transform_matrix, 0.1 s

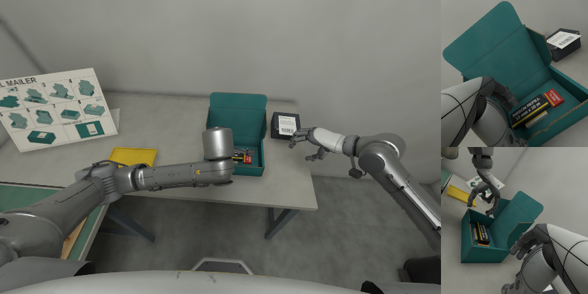R 537 -261 153, 21 26 -94, 60 73 34, 54, tips 13 16 134, 25 86 135, 7 86 135, -11 86 132. L 527 8 130, 0 0 -100, -100 1 0, 60, tips 12 -13 134, 26 -89 136, 6 -89 135, -11 -43 71. Base. Head 3 53. Camera 128 2 709, 59 4 -80, 6 -100 0
right matrix: -0.774 0.596 0.215 0.537 0.633 0.728 0.262 -0.261 -0.001 0.339 -0.941 0.153; gripper: 0.054; thumb: 0.013 0.016 0.134; index: 0.025 0.086 0.135; middle: 0.007 0.086 0.135; ring: -0.011 0.086 0.132
left matrix: -0.014 -1.000 0.003 0.527 -1.000 0.014 -0.002 0.008 0.002 -0.003 -1.000 0.130; gripper: 0.060; thumb: 0.012 -0.013 0.134; index: 0.026 -0.089 0.136; middle: 0.006 -0.089 0.135; ring: -0.011 -0.043 0.071
base: 0.000 0.000 0.000
head: 0.058 0.931

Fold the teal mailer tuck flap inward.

right matrix: -0.782 0.588 0.207 0.539 0.623 0.735 0.268 -0.261 0.006 0.339 -0.941 0.153; gripper: 0.053; thumb: 0.013 0.017 0.134; index: 0.025 0.084 0.135; middle: 0.007 0.084 0.135; ring: -0.011 0.084 0.132
left matrix: -0.014 -1.000 0.003 0.527 -1.000 0.014 -0.003 0.007 0.003 -0.004 -1.000 0.134; gripper: 0.058; thumb: 0.013 -0.015 0.134; index: 0.026 -0.088 0.136; middle: 0.006 -0.088 0.135
head: 0.060 0.931
